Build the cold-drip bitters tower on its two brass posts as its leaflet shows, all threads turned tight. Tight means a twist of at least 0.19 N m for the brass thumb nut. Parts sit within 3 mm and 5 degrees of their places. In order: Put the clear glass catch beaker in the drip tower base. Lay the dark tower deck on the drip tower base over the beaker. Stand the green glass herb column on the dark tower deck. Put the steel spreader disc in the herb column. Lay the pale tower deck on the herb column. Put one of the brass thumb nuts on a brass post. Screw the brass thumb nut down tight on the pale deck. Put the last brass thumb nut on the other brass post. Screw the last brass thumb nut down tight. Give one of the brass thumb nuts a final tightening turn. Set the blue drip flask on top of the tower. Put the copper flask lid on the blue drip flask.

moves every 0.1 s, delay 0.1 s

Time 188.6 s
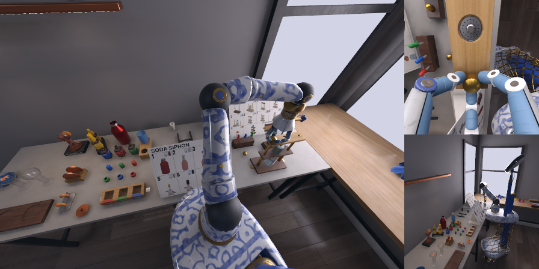C548 R589629358500600500478500402023t500480647i517510647m483510646e510558337

R500499500500441501500t500497499i503501499m497502499
R500499500500440500500m498501500
R500499500500439500500m499500500e510484481
R500499500500440500500t500499500i501501500
R500500500499441500500
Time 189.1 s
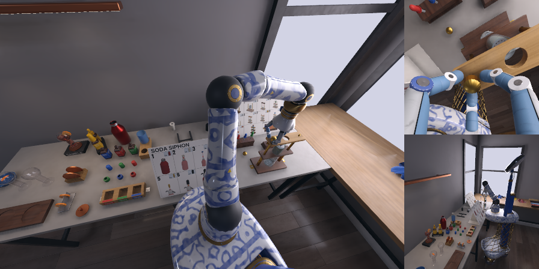C548 R588628358500600500582500443030t500477646i520511646m480512646e516547325

R500500500499440500500m499500501
R500499500500440500500
R500499500500441500500
R500500499500440500500
R500500500499440500500
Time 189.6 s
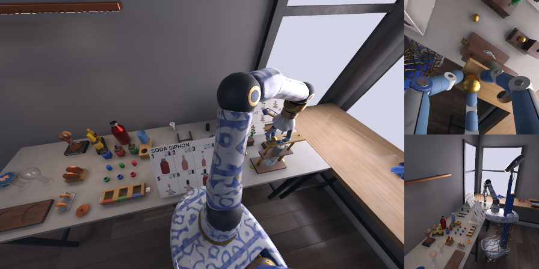C548 R588628358500600500594500535031t500477646i521512646m479512647e521543318

R500499500499440500500e508496491
R500499500499440500500
R500500500500439501500
R500500500500440501500
R501500500500440500500
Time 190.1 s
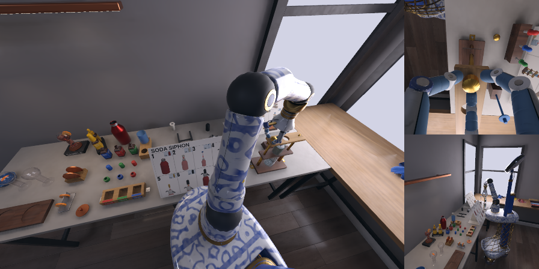C548 R588629358500600500502500600031t500477646i521512646m479512647e527540311

R500500500499440499500
R499500500499441500500
R500499500499440500500
R500499499500440500500
R500500499500440500500
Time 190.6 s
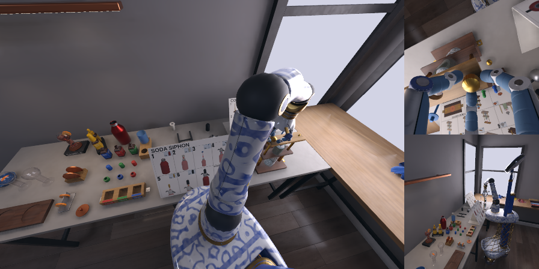C548 R588628358500600500413501549031t500477646i521512646m479512647e530539307

R500500500500441500500
R500500501499445500500
R500500500500464500500
R500500500500486500500
hold
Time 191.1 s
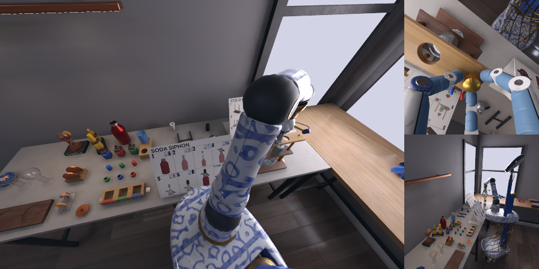C548 R588629358500600500406500467031t500477646i521512646m479512647e533538305

hold
hold
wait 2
R499500499
hold
hold
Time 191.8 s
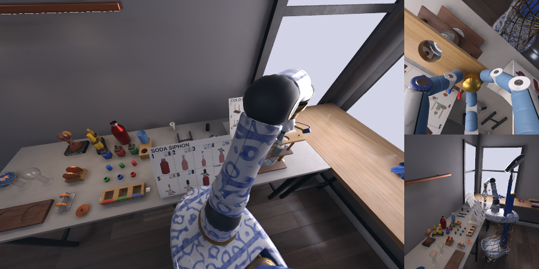C548 R588629357500600500406500467031t500477646i521512646m479512647e532538305

hold
R500500501500503500500t500502501i499499501m503498500
R500499500500507500500t500504501i497498501m505497500
R501499500500513500500t500505500i496498500m505497500
R501500500500521500500t500505500i495497500m505497500
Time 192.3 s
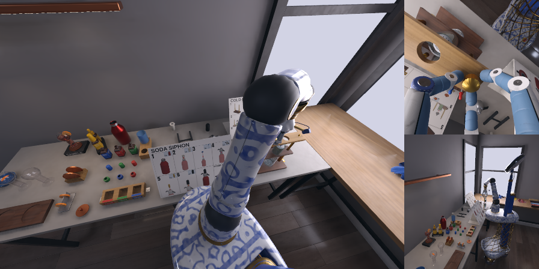C548 R588629358500600500404500471028t500479647i520511647m481511647e532538305

R500500500500537500500t500503498i497498498m504498498
R500500500501552500500t500506497i492496496m508495495e493502507
R500500500501560500500t500510495i488495494m512492493
R500499500500562500500t500511495i486494493m513491492
R500499500500563500500t500512495i485493493m514490492
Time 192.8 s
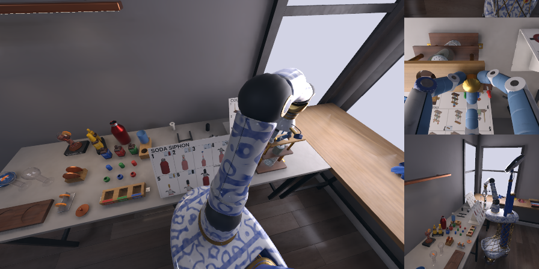C548 R589628358500600500409500541021t500482646i517509646m485509646e530539308

R500499500500562500500t500512494i485493492m515490491
R499499500501563500500
R500499500501563500500
R500499500501562500500
R500499500500562500500
